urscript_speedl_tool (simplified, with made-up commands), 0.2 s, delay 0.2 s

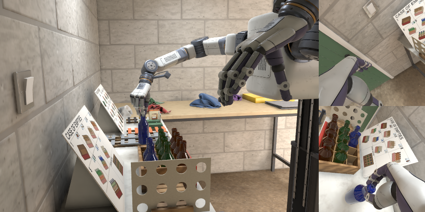R -78 267 1240, -1 100 -1, -39 -2 -92, 16, tips 15 31 124, 24 61 125, 7 62 125, -9 41 57, -22 41 52. L 171 78 491, 0 100 0, 99 0 13, 96, tips 15 12 123, 21 -106 124, 4 -106 125, -13 -107 122, -28 -104 102. Base. Camera 467, 0 19 98, 100 2 0

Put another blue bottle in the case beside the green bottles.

right: speedl(in_tool([0.128, 0.215, -0.069, -0.02, 0.03, 0.20]), a=5)
right: rq_move(254)
right: set_thumb([0.000, 0.000, 0.000])
right: set_index([0.000, 0.000, 0.000])
right: set_middle([0.000, 0.000, 0.000])
right: set_ring([-0.001, 0.006, -0.003])
right: set_little([0.000, 0.000, 0.000])
left: speedl(in_tool([0.000, 0.000, 0.000, 0.00, 0.00, 0.00]), a=5)
left: rq_move(0)
left: set_thumb([0.000, 0.000, 0.000])
left: set_index([0.000, 0.000, 0.000])
left: set_middle([0.000, 0.000, 0.000])
left: set_ring([0.000, 0.000, 0.000])
left: set_little([0.000, 0.000, 0.000])
set_base([0.000, 0.000, 0.00])
